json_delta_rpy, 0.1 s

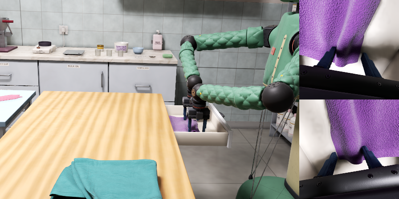R 607 6 713, 1 0 -100, 100 1 1, 64. L 613 200 712, 2 0 -100, -100 -1 -2, 64. Base. Camera 995 1898 1375, -7 -96 -28, -100 6 4

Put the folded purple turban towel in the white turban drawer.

{"left": {"grip": 0.58}}
